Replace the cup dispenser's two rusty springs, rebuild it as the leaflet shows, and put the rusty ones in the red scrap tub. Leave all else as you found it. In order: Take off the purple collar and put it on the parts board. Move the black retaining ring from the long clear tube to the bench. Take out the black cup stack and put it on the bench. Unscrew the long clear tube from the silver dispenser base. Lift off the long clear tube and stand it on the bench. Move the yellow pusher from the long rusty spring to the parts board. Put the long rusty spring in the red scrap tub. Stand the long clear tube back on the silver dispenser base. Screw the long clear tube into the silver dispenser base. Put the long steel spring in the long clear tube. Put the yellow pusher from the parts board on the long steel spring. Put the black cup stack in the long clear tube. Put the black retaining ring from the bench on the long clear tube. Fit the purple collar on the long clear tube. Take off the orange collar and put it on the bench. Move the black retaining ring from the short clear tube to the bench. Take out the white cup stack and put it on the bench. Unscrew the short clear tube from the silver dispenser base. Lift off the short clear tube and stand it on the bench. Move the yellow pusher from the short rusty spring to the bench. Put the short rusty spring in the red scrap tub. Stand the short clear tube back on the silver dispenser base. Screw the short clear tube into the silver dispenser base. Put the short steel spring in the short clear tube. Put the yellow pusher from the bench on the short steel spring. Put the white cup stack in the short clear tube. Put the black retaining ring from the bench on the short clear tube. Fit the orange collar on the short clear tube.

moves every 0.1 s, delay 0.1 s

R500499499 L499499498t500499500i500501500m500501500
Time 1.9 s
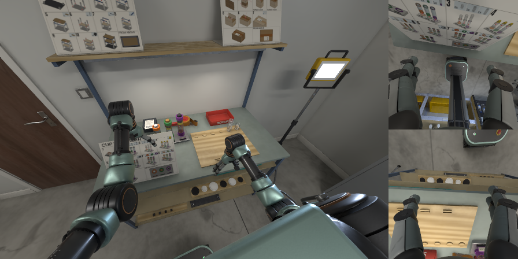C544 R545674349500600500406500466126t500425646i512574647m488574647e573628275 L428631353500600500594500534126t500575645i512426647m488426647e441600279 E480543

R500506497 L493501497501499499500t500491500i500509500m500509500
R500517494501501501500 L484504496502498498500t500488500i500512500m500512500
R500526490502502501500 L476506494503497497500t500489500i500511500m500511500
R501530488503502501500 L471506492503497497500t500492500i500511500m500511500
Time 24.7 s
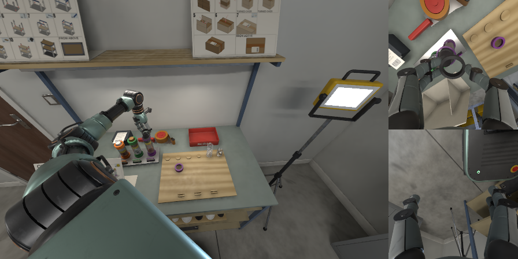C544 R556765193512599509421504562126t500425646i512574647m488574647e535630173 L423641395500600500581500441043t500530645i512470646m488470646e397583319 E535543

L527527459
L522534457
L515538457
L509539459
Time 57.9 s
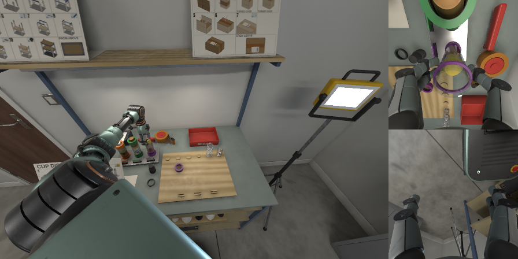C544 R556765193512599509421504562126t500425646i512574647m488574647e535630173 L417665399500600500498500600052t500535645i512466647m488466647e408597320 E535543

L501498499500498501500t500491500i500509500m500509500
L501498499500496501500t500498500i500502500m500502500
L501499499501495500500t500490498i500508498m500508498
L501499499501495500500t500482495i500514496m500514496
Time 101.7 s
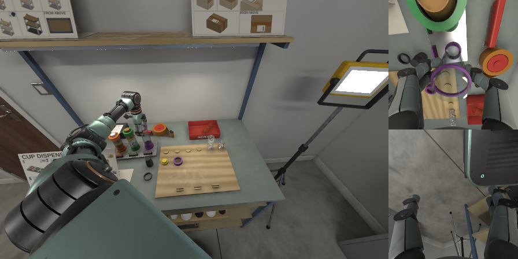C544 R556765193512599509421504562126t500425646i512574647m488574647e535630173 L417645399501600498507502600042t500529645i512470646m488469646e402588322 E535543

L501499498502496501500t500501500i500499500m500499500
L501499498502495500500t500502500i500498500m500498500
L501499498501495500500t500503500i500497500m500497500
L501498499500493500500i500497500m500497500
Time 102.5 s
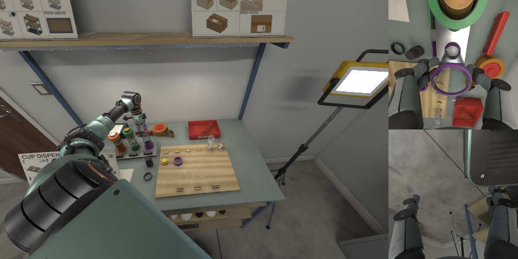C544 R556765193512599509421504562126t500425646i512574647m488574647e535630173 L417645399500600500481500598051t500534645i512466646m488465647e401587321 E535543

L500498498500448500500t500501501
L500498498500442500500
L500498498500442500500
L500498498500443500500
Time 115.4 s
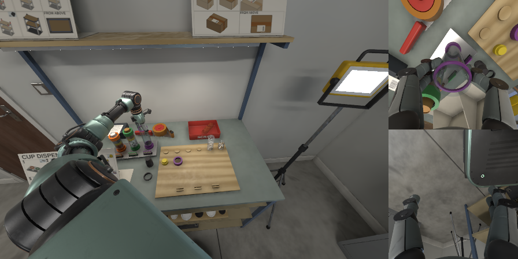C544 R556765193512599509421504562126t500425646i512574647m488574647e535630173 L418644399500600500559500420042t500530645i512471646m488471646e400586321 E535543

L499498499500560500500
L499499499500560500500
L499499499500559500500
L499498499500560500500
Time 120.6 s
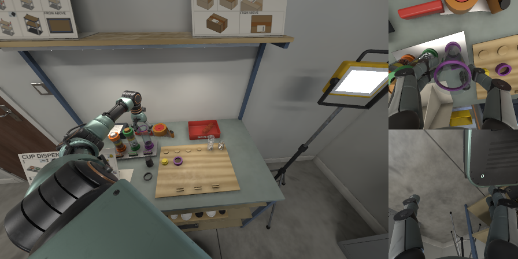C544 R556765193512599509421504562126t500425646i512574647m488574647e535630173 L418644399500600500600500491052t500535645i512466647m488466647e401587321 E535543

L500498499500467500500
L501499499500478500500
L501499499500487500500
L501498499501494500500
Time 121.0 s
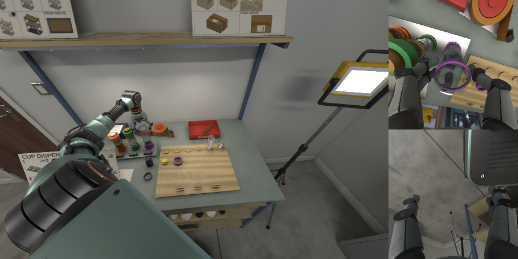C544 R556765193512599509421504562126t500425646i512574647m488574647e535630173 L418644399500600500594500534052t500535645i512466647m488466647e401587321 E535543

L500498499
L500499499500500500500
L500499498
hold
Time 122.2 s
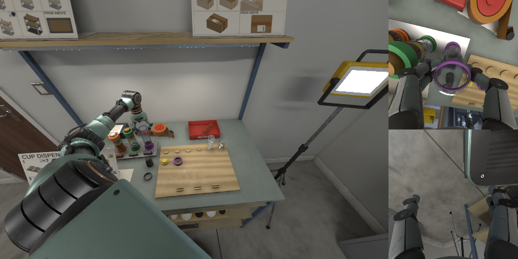C544 R556765193512599509421504562126t500425646i512574647m488574647e535630173 L418644399500600500596500527042t500530645i512471646m488470647e401587321 E535543

L500498498500525500500
L500498498500533500500
L500498498500538500500
L500498498500539500500
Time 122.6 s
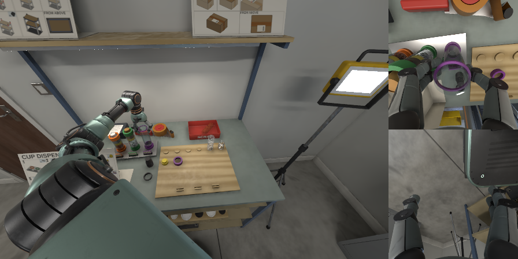C544 R556765193512599509421504562126t500425646i512574647m488574647e535630173 L418644399500600500599499488042t500530645i512471646m488470646e401587321 E535543

L500498498500540500500
L500498498501539500500
L500498498501540500500
L500498498500537500500
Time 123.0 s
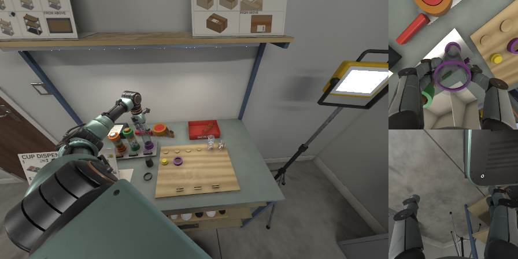C544 R556765193512599509421504562126t500425646i512574647m488574647e535630173 L418644399500600500576500435042t500530645i512471646m488470646e400586321 E535543

L500498499500534500500
L500498499500527500500
L499498499500520500500
L499498499500515500500
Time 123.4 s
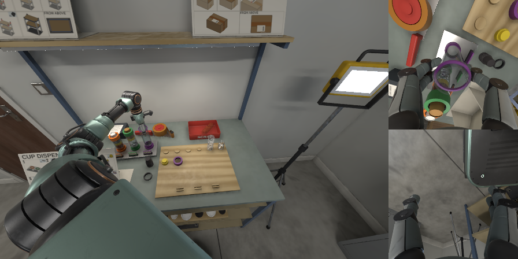C544 R556765193512599509421504562126t500425646i512574647m488574647e535630173 L418644399500600500540500408042t500530645i512471646m488470646e400587321 E535543

L500498499501512500500
L500498499501511501500
L499498499500511500500
L499498499500511500500
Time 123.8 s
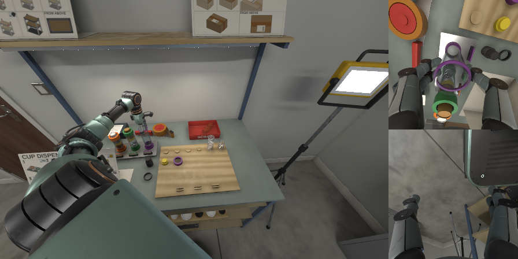C544 R556765193512599509421504562126t500425646i512574647m488574647e535630173 L418644399500600500523500403042t500530645i512471646m488470646e400586321 E535543

L500498499500511500500
L500498499500508500500
L500498499500506500500
L500498499501505500500
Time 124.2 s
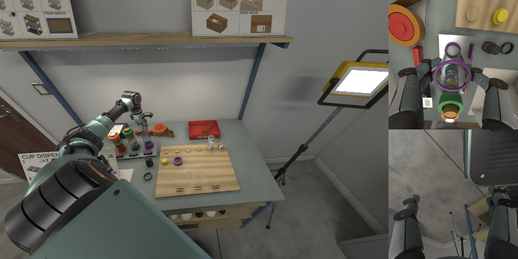C544 R556765193512599509421504562126t500425646i512574647m488574647e535630173 L417644399500600499511499401042t500530645i512471646m488470646e400587321 E535543

L500498499501504500500
L499498499500504500500
L499498499500504500500
L500498499500504500500
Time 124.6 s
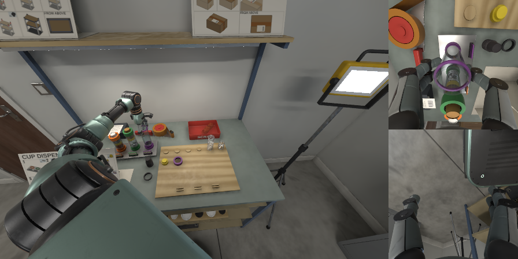C544 R556765193512599509421504562126t500425646i512574647m488574647e535630173 L417644399501600500506500400042t500530645i512471646m488470646e400586321 E535543

L500498499500505500500
L500498499500505500500
L500498499501505501500
L500499499500499500500
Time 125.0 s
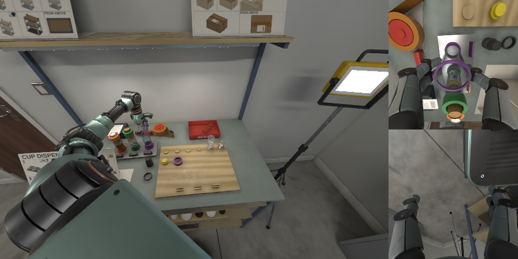C544 R556765193512599509421504562126t500425646i512574647m488574647e535630173 L417644398500600500502500400042t500530645i512471646m488471646e400586321 E535543

hold
hold
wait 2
L500498499500501500500t500485496i500511498m500512498
L500498499500499500500t500497500i500502500m500502500
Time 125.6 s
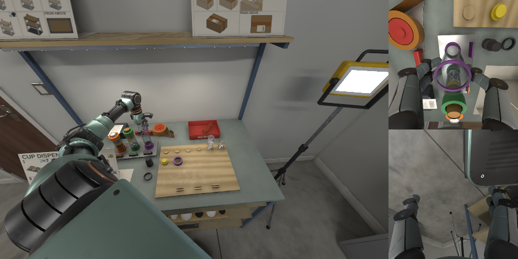C544 R556765193512599509421504562126t500425646i512574647m488574647e535630173 L417644399501600499504499400042t500530645i512471646m488471646e401587321 E535543

L500499499500498500500t500501500i500499500m500499500
L500497499t500502500i500498500m500498500
L500491498500499500500t500503500i500496500m500496500
L501482498t500505500i500494500m500494500
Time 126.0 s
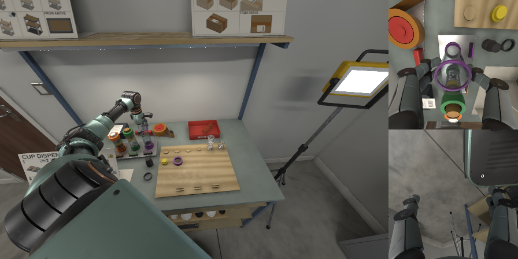C544 R556765193512599509421504562126t500425646i512574647m488574647e535630173 L417644399501600499507499400046t500532646i512469647m488469647e401586321 E535543

L501473498t500515500i500486500m500486500
L501467498t500517500i500483500m500484500
L504466499
L509469501500501500500
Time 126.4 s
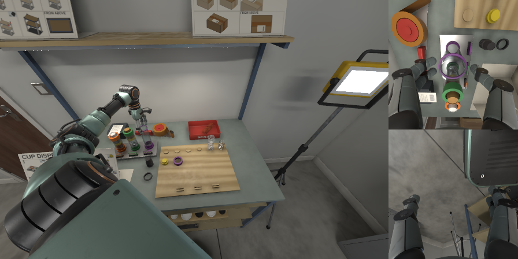C544 R556765193512599509421504562126t500425646i512574647m488574647e535630173 L418634398501600500507500400071t500545646i512457647m488457647e398581322 E535543

L522479504
L536490506
L549501507500501500500
L556508506
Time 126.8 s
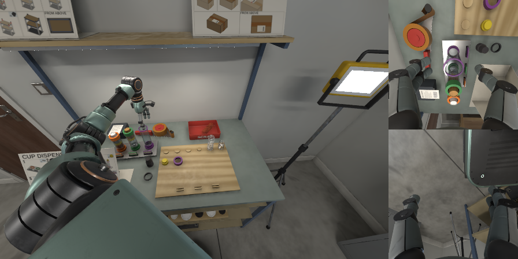C544 R557765193512599509421504562126t500425646i512574647m488574647e536630173 L426626400501600500506500400084t500551646i512450647m488451647e405584326 E535543

L557511504500501501500
L557513501
L556513499501501500500
L556513496
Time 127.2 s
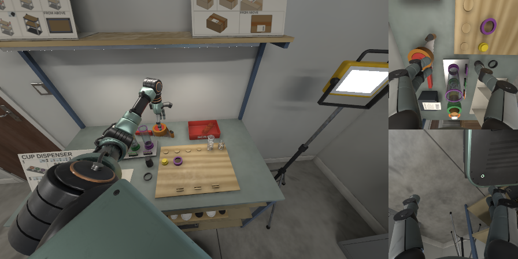C544 R556765193512599509421504562126t500425646i512574647m488574647e535630173 L450630402500600499505499400084t500551646i512450647m488451647e425596331 E535543

L557512495
L558512494
L558511493500501500500
L556510491
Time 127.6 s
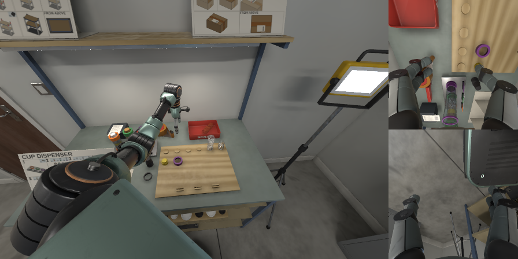C544 R556765193512599509421504562126t500425646i512574647m488574647e535630173 L474636401500600500504500400084t500551646i512450647m488450647e445603331 E535543

L558509489501501500500
L557508489
L556507489
L556507489
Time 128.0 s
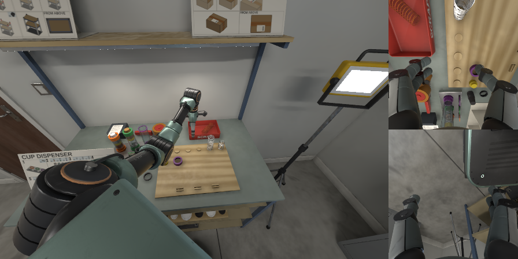C544 R556765193512599509421504562126t500425646i512574647m488574647e535630173 L498641397500600500503500400084t500551646i512450647m488450647e464604329 E535543

L552505490
L545504491
L532503494
L520502497
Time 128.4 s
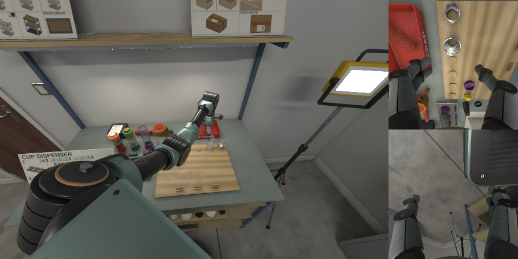C544 R556765193511599509421504562126t500425646i512574647m488574647e534630173 L520644393500600500503500400084t500551646i512450647m488450647e480601326 E535543

L509500499
hold
hold
hold
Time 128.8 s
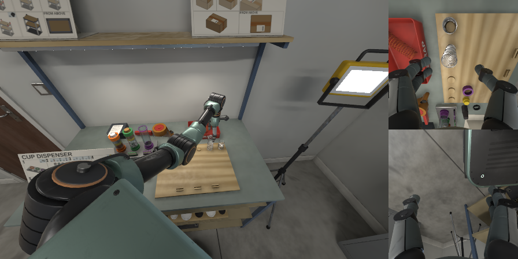C544 R556765193512599509421504562126t500425646i512574647m488574647e535630173 L526644392500600500503500400084t500551646i512450647m488450647e484598326 E535543

hold
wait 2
L498499499
hold
hold
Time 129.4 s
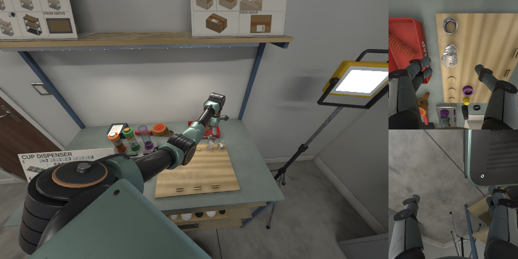C544 R556765193512599509421504562126t500425646i512574647m488574647e535630173 L526644392500600500503500400084t500551646i512450647m488450647e484598326 E535543

L500499499
hold
L500504500t500490500i500508500m500508500
L500513501t500486500i500512500m500511500
L500520502i500512500m500511500
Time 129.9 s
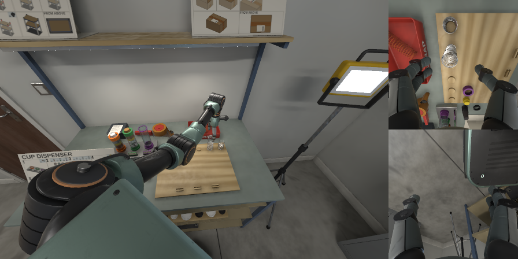C544 R556765193512599509421504562126t500425646i512574647m488574647e535630173 L526645393500600500503500400081t500549646i512452647m488452647e484598326 E535543

L500521501i500512500m500512500
L499516500t500492500i500512500m500512500
L499509500t500489500i500512500m500512500
L499504499t500488500i500512500m500513500
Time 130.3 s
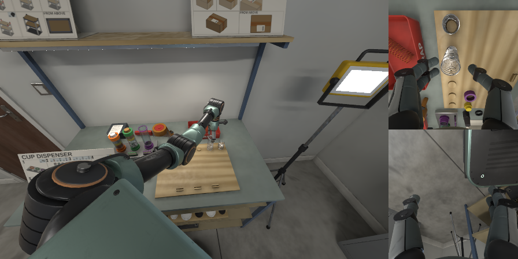C544 R556765193512599509421504562126t500425646i512574647m488574647e535630173 L526653393500600500503500400053t500537646i512467647m488466647e484598325 E535543

Lt500487500i500512500m500512500
Lt500497499i500502499m500503499
Lt500493497i500504498m500505498
Lt500488495i500508496m500509496
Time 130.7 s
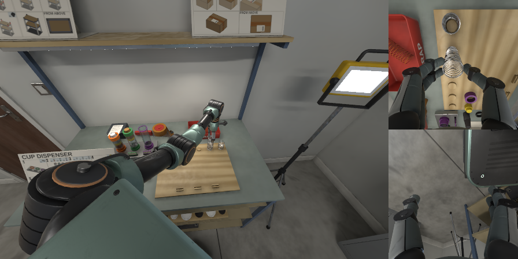C544 R556765193512599509421504562126t500425646i512574647m488574647e535630173 L526655394500600500503500400034t500527647i512476647m488475648e484598326 E535543

Lt500486495i500510497m500511496
Lt500486496i500511497m500512497
L499494499
L499488499
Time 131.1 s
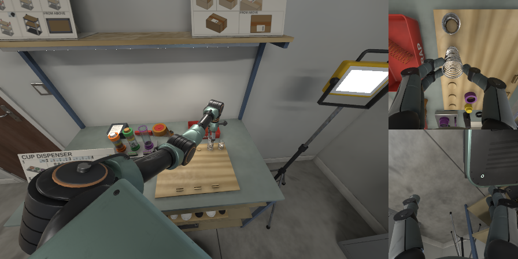C544 R556765193512599509421504562126t500425646i512574647m488574647e535630173 L526655393500600500503500400033t500526645i512476646m488476646e484598325 E535543

L496484500500501500500
L491486500500504500500
L480487501500511500500
L466488501499520500500
